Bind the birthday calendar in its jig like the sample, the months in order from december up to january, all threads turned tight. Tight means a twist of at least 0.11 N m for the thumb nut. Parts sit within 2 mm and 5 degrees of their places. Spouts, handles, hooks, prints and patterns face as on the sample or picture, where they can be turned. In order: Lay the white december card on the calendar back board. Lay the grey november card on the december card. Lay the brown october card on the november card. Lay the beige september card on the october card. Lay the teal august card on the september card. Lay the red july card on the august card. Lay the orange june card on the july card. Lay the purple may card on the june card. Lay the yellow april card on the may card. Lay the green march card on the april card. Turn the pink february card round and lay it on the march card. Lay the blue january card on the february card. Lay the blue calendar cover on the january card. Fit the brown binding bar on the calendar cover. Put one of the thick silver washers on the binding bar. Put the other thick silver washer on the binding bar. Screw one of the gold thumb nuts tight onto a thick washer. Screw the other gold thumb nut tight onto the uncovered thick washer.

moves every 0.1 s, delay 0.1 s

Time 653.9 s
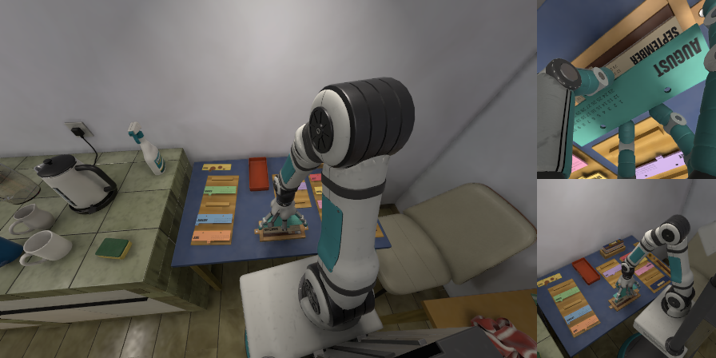C550 R518687348500600499491501600049t500468647i595469642m519526647r481527646l404469641e532534304

R500503499
R501503499
hold
hold
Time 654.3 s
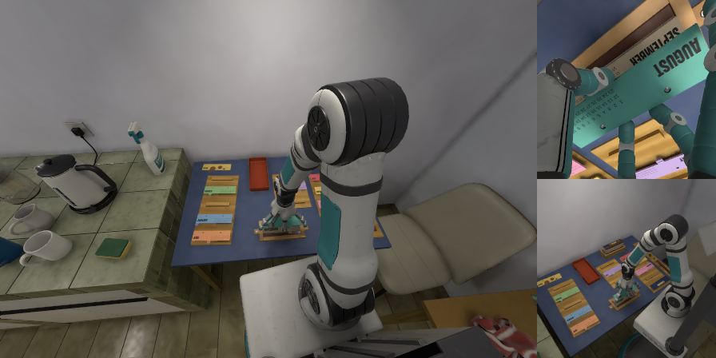C550 R518688348500600499491501600049t500468647i595469642m519526647r481527646l404469641e532535305

hold
R501507499
R501515499
R500521499
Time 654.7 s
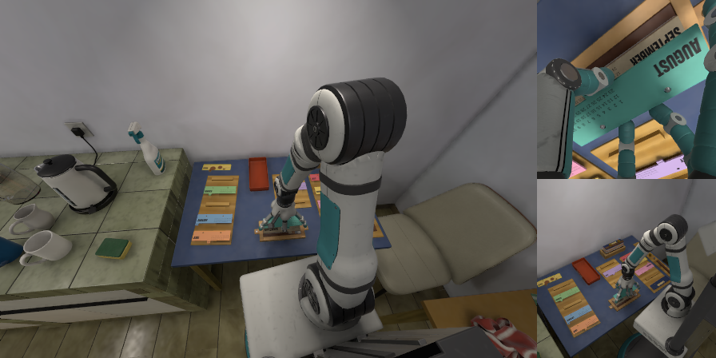C550 R518691348500600499491501600049t500468647i595469642m519526647r481527646l404469641e531536309

R500522499499501500500
R501517499
R501510499
hold
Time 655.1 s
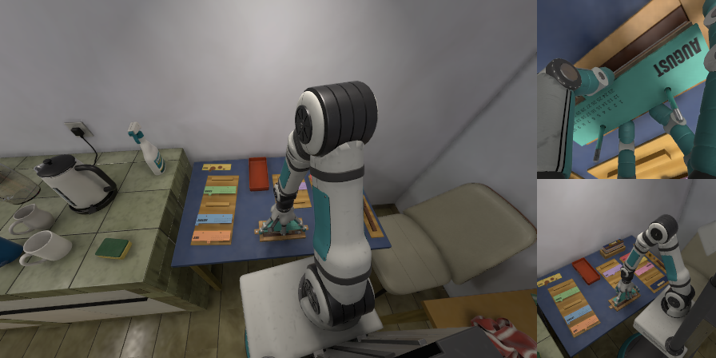C550 R518698348500600498492502600049t500468647i595469642m519526647r481527646l404469641e529540315

R501500499
hold
hold
Rt500503499m499498500r500498500
Rt500501500m499500500r500500501
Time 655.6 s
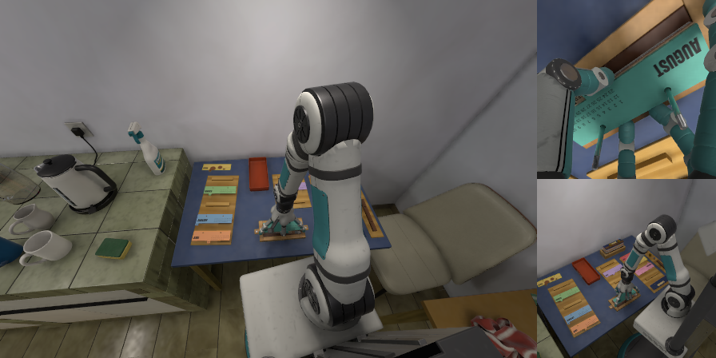C550 R518699348500600498492502600049t500468647i595469642m519526647r481527646l404469641e528541316

Rt500499500m501500500r500501500
Rm501500500
Rt500499499m501501499r499501499
Rt500499500
Rt500495500i501500499m503504500r497504500l499500499
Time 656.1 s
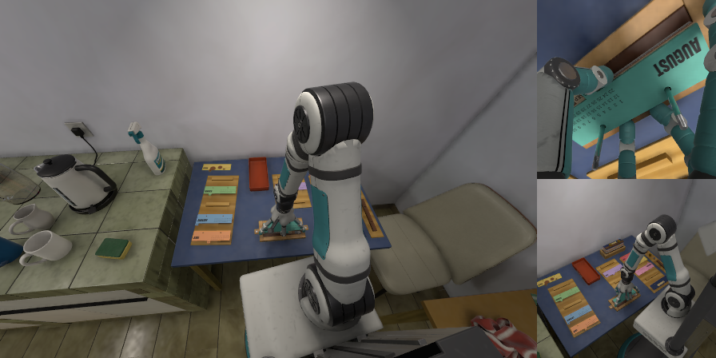C550 R518699348500600498492502600052t500466647i595469642m520527647r480528646l404469641e528541316

Rt500492500i509497494m505506500r495506500l491497494
Rt500490499i513496492m506508500r493508500l487496492
Ri512496492r495505500l488496491
Rt500497500i508498494r498502500l492497494
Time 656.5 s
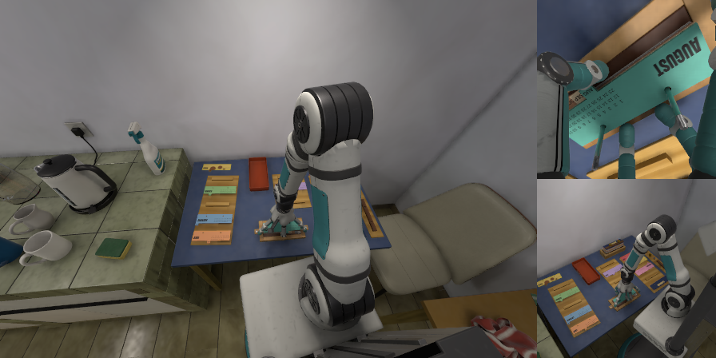C550 R518699348500600498492502600070t500456647i606465635m525534647r475535646l394466635e528541316

Ri504499496l495498496
Ri503499497
Ri503499497l499500499
hold
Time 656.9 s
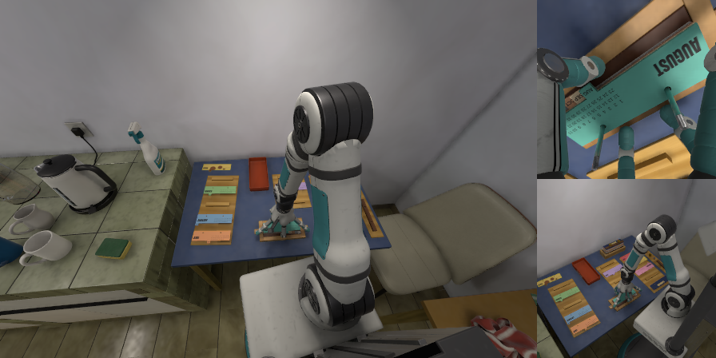C550 R518699348500600498492502600074t500455647i610464632m526536647r473536646l388463630e528541316

Rl498500498
Ri503499497
Ri503499497l497499497
R501494499
R501485499
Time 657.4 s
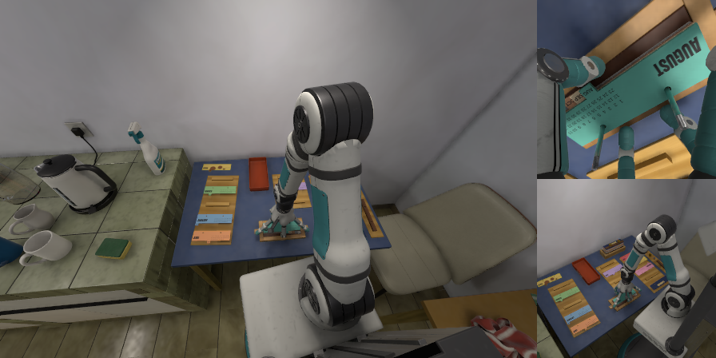C550 R518699348500600498492502600074t500455647i611464631m526536647r473536646l389464631e529540315

R501475499
R501466499
R503467502
R507474506
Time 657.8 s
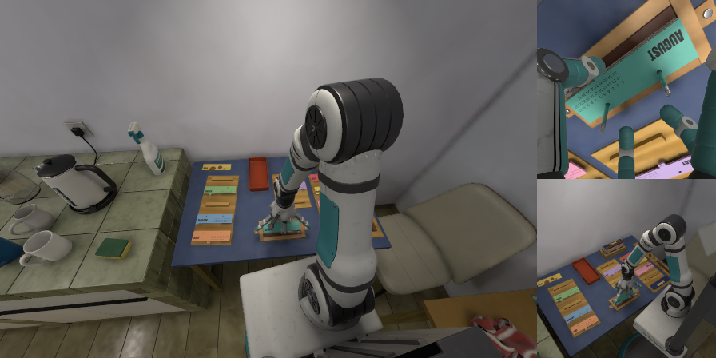C550 R518686349500600498492502600074t500455647i611464631m526536647r474536646l389464631e532534303

R515484516
R525492527
R532498536
R536500540501499500500
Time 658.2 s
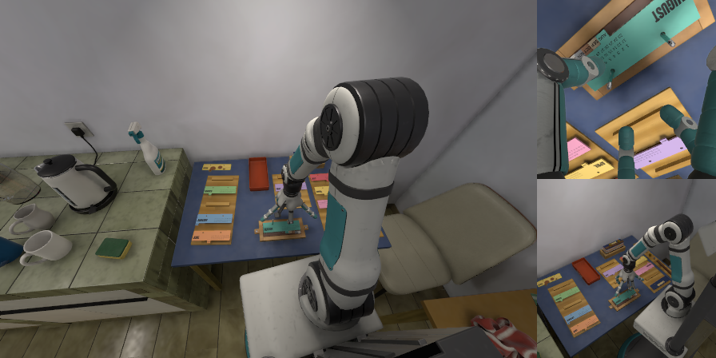C550 R526682357499600498492502600074t500455647i611464631m526536647r474536646l389464631e536533303

R537500541
R537499540
R537499540
R537499540
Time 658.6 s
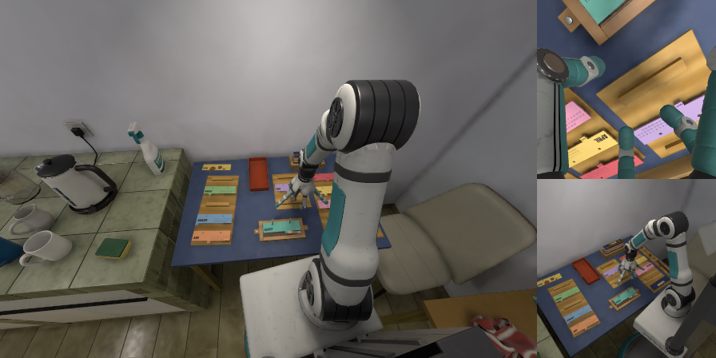C550 R541682375499600498491502600074t500455647i611464631m526536647r474536646l389464631e541538313

R537500540
R536500540501500499500
R536499540
R536499540
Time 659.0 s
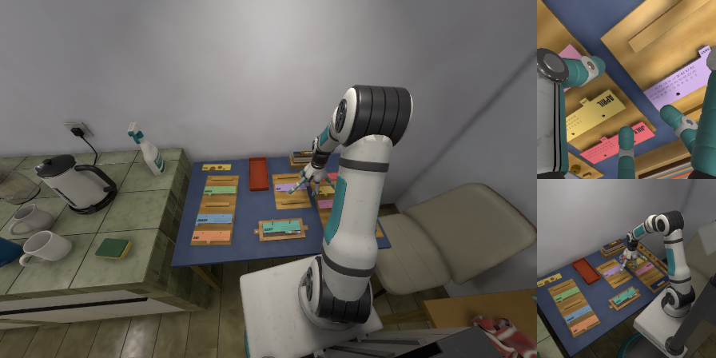C550 R556682393499600498491502600074t500455647i611464631m526536647r474536646l389464631e548545323

R536500540
R536501540
R535504539501499500500
R534509538
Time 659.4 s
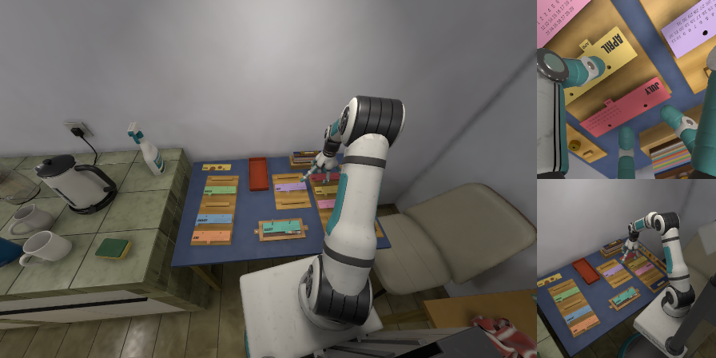C550 R574683413499600499490501600074t500455647i611464631m526536647r474536646l389464631e557558336

R529516532
R520522522501500499500
R511521512
R505516504
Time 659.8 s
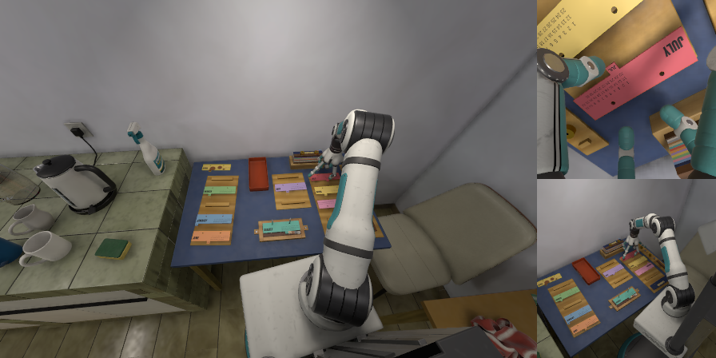C551 R583692424499600499490501599074t500455647i611464631m526536647r474536646l389464631e561571344

R501509500
hold
hold
hold
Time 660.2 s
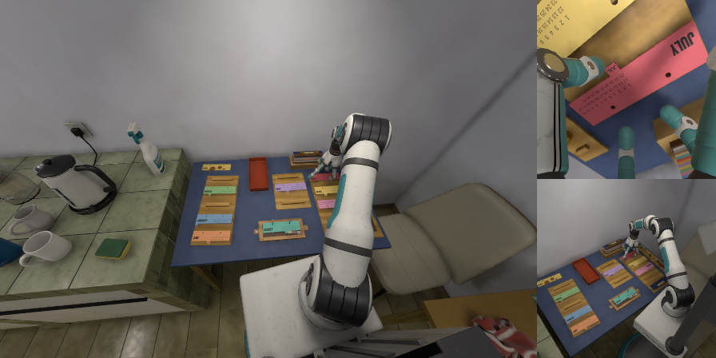C551 R583694425500600499490501599074t500455647i611464631m526536647r474536646l389464631e562572345

hold
hold
R499498499
hold
R499499499
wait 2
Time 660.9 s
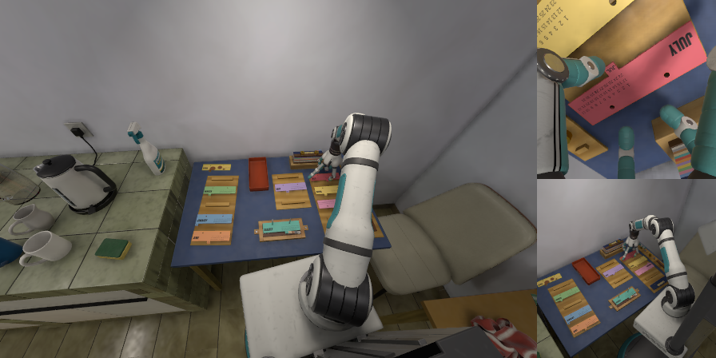C551 R583694425500600499490501599074t500455647i611464631m526536647r474536646l389464631e562572345

R500506499501500500500
R500512499
R500516499
R500515499
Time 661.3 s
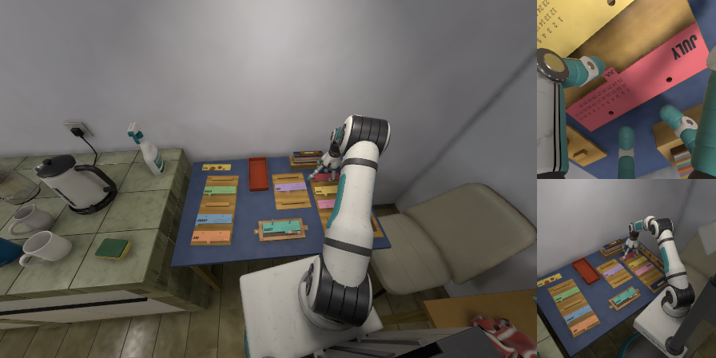C550 R583698425500600500490500599074t500455647i611464631m526536647r474536646l389464631e562573345

R499511499
R499506499
hold
R500500499
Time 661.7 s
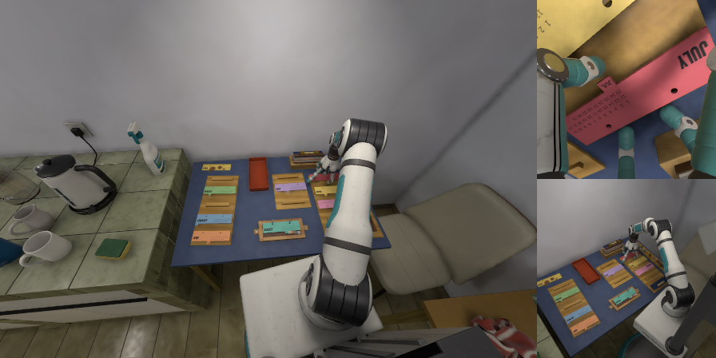C551 R583703425500600500490500599074t500455647i611464631m526536647r474536646l389464631e562576347

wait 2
Rt500502500i502499498m499499500r501499500l498499498
Rt500505500m497496500r503497500
Rt500505500r503497500
Rt500505500i501500499m497496500r503497500l499500499
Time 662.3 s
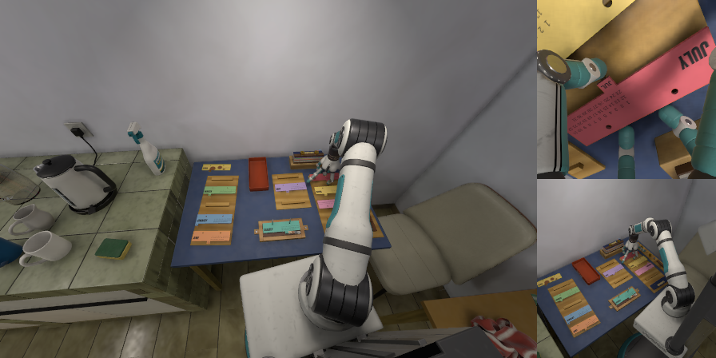C551 R583703425500600500490500599068t500458647i612463630m525534647r475534646l388463630e562577347

Rt500505500m497496500r502496500
Rt500501500m497496500r502496500
Rt500502499m499499500r500499500
Rt500506498i499500501m498497499r502497499l501500501
Rt500507498i496501503r502498499l504501503
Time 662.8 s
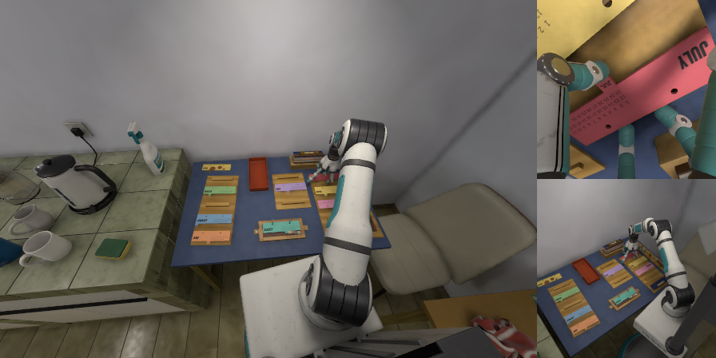C551 R583703425500600500490500599063t500460647i611464631m523532647r477532647l389464631e562577347

Rt500507498i495502504m498496498r502497499l505502505
Ri495502504m498495498r502496499l505502504
Ri494502505l506502505
Ri494502505m499495499l506502504
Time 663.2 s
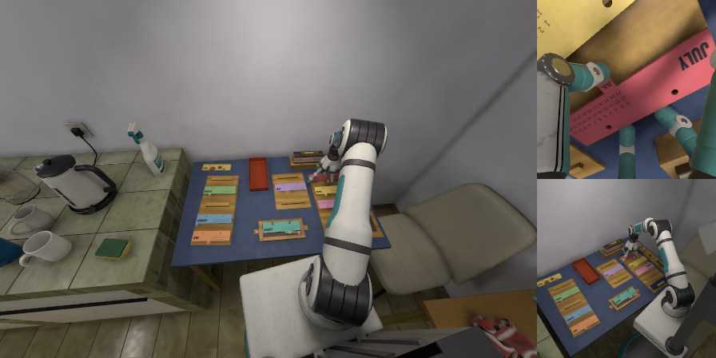C551 R583703425500600500490500599061t500462647i606466635m522532646r477532646l393466635e562577347

R500498499
R500492499i499500501
R500484499i501499499l504501502
R499471497i502499498l505501503
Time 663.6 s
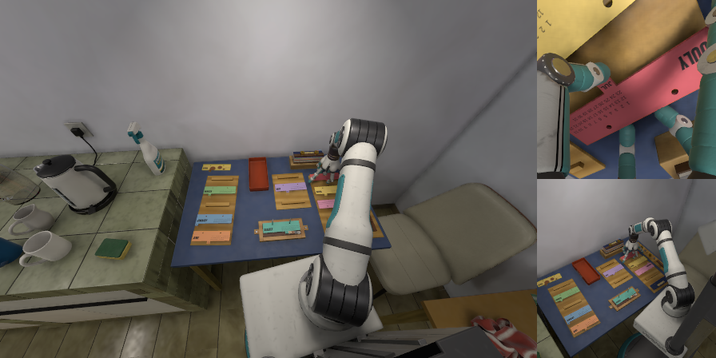C551 R583701425500600500490500599061t500462647i601467639m523532646r478532646l400468639e562576347

R496462494
R488461485
R479467474
R471479465
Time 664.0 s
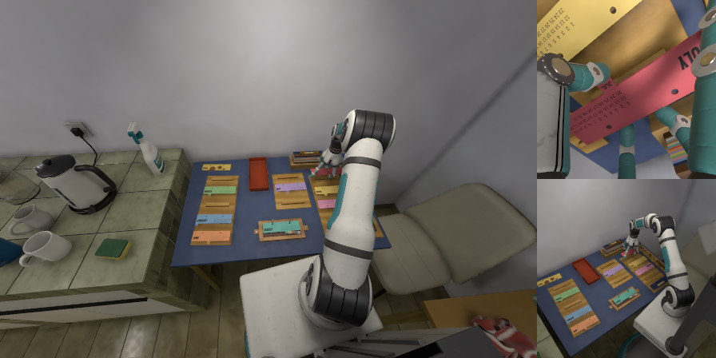C551 R581688422500600500490500599061t500462647i599468640m523532646r478532646l404469642e560565341

R466491460500500500500
R464497457
R464499457
R464499457
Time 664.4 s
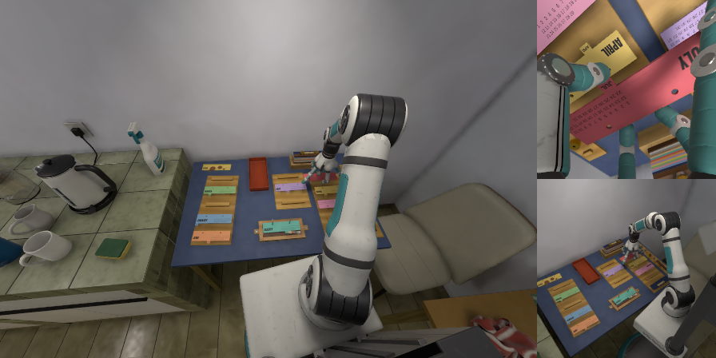C550 R567682405500600501490499599061t500462647i599468641m523532646r478532646l405469642e553551330

R465500457
R465500457
R465499457
R465499458
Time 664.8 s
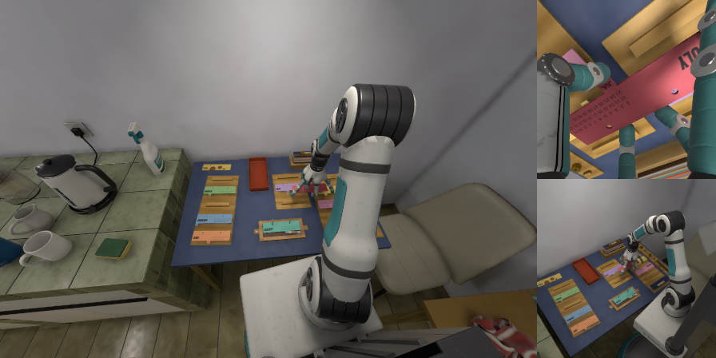C550 R552682387500600501490499600061t500462647i599468641m523532646r478532646l405469642e546542320

R465499458
R465500457
R465500457i504499497r501495499
R466500458
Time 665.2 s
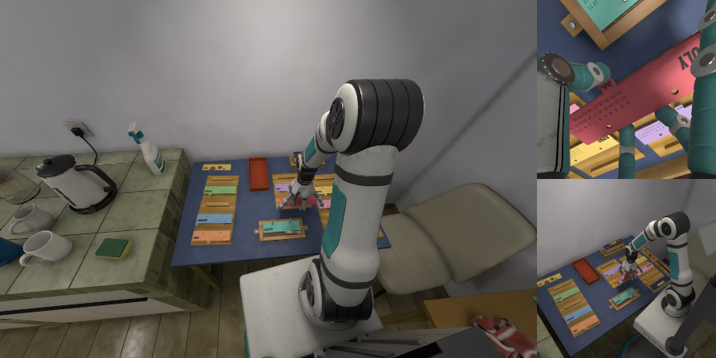C550 R536682368501600501490499599061t500462647i599468641m523532646r478532646l405469642e540536309

R467500460
R472502466
R479505473500500501500
R488508484
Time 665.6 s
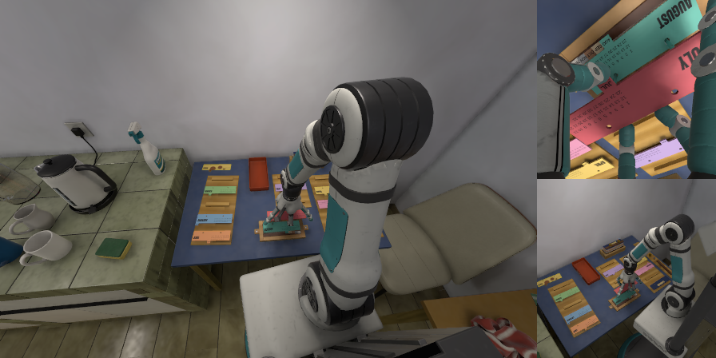C550 R521683350501600501490499599061t500462647i599468641m523532646r477532646l405469642e534532300

R496508493
R500505498
hold
hold
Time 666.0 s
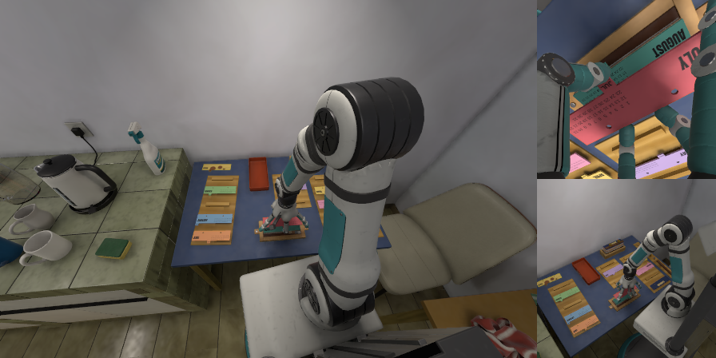C550 R519686347500600501490499600061t500462647i599468641m523532646r477532646l405469642e533533301

hold
hold
hold
R501500501
hold
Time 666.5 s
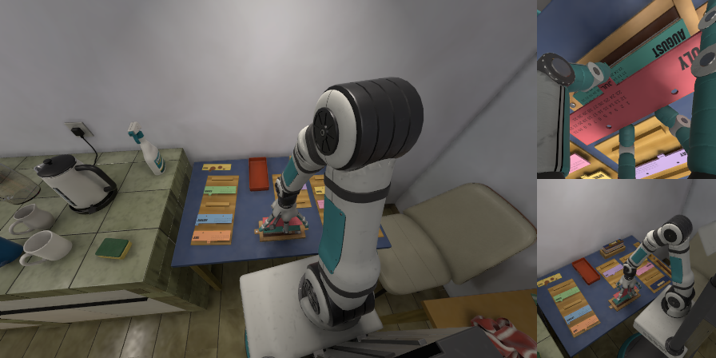C550 R519686347500600501490499600061t500462647i599468641m523532646r477532646l405469642e533533301

hold
R502499499
hold
R501500499
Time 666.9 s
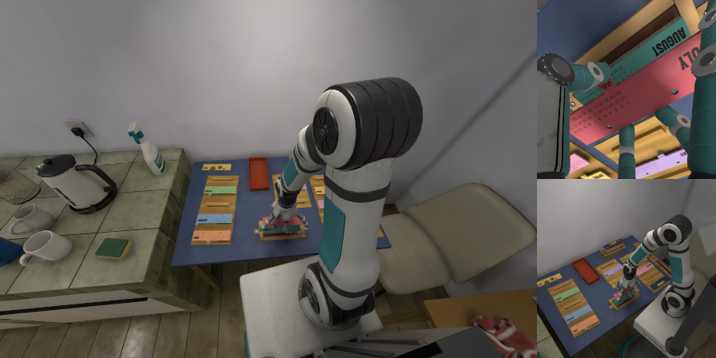C550 R519686347500600501490499600061t500462647i599468641m523532646r477532646l405469642e533533301

R501501499500500499500
R501502500
R501502500500500499500
R501503499
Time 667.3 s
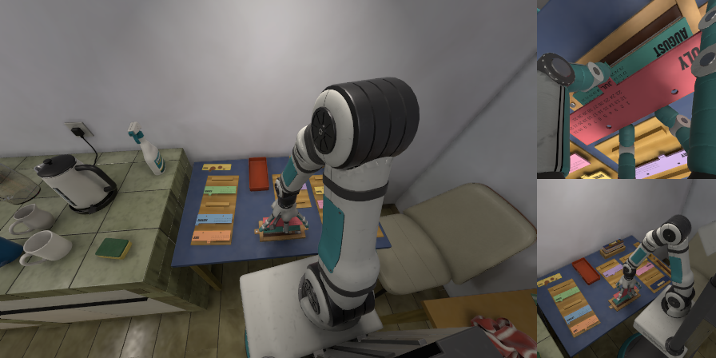C550 R519687347501600501490499600061t500462647i599468640m523532646r477532646l405469642e533533302

R501503499
R501502499
R501501500
hold
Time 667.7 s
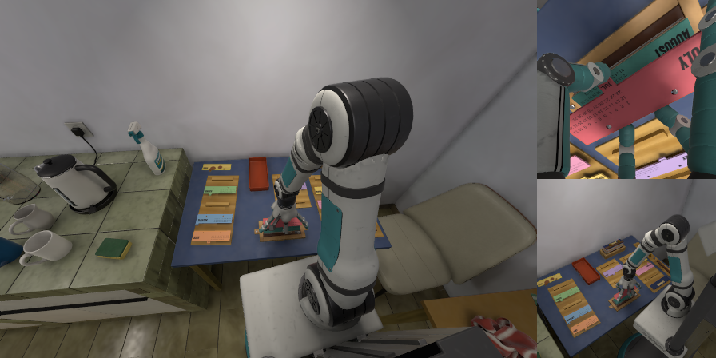C550 R519688347501600501490499600061t500462647i599468640m523532646r477532646l405469642e532534304

hold
hold
R501506499
R501514499
R500520500
